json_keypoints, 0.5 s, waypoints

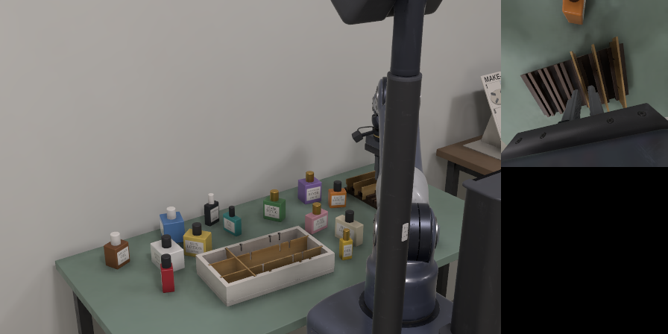R 551 -408 66, 0 0 -100, 100 -3 0, 17. Base. Camera -799 908 899, 77 -49 -39, -55 -84 -2
{"arm": {"points": [551.6, -408.3, 186.4, 533.0, -407.4, 66.4, 569.8, -408.4, 66.4]}, "base": [0.0, 0.0, 0.000]}

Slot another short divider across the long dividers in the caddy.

{"arm": {"points": [551.1, -408.0, 168.8, 532.6, -407.1, 48.9, 569.4, -408.2, 48.8]}, "base": [0.2, 0.0, 0.000]}
